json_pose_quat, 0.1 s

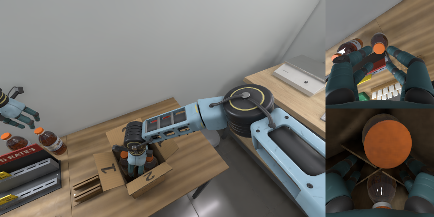R 368 101 145, 1 7 -100, 99 -10 0, 83, tips 18 -50 131, 19 49 131, -19 50 131, -19 -49 131. L 492 556 261, 11 0 -99, -6 -100 0, 26, tips 19 21 131, 19 -21 131, -19 -21 131, -19 21 131. Base. Head 0 48. Camera 133 4 749, 67 0 -74, 0 -100 0
{"right": {"position": [0.368, 0.101, 0.145], "rotation": [0.025, -0.742, -0.670, -0.028], "gripper": 0.083, "thumb": [0.018, -0.050, 0.131], "index": [0.019, 0.049, 0.131], "middle": [-0.019, 0.050, 0.131], "ring": [-0.019, -0.049, 0.131]}, "left": {"position": [0.492, 0.556, 0.261], "rotation": [0.000, -0.998, 0.030, -0.053], "gripper": 0.026, "thumb": [0.019, 0.021, 0.131], "index": [0.019, -0.021, 0.131], "middle": [-0.019, -0.021, 0.131], "ring": [-0.019, 0.021, 0.131]}, "base": [0.000, 0.000, 0.000], "head": [-0.001, 0.837]}

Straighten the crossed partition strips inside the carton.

{"right": {"position": [0.368, 0.100, 0.143], "rotation": [0.024, -0.746, -0.665, -0.027], "gripper": 0.075, "thumb": [0.018, -0.046, 0.131], "index": [0.019, 0.044, 0.131], "middle": [-0.019, 0.045, 0.131], "ring": [-0.019, -0.044, 0.131]}}
